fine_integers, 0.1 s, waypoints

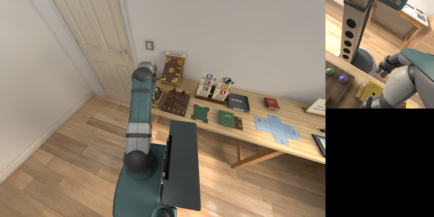R 95 -517 108, -25 -5 -97, 22 97 -11, 58, tips 15 10 125, 24 83 126, 6 83 126. Base. Head -82 52. Camera -49 98 774, 9 -61 -79, -99 -14 0
9479,-51717,10786,-3472,-28705,1131,5766,1475,1035,12463,2406,8296,12550,624,8307,12558,0,0,0,-14302,9064

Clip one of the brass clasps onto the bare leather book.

9469,-51711,10778,-3598,-28693,1121,5807,1475,835,12463,2306,8596,12550,624,7807,12358,17,0,0,-14276,9055
